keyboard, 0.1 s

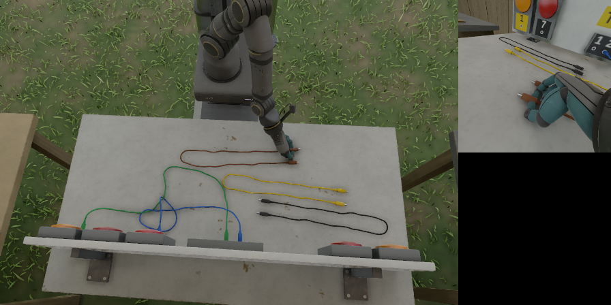R 184 1122 402, 53 85 0, 0 -1 -100, 2, tips 15 27 90, 16 48 92, 5 36 57. Base. Camera 1120, -3 94 34, 100 4 0

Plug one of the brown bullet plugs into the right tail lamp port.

> d1 x2 middle 0 0 -1
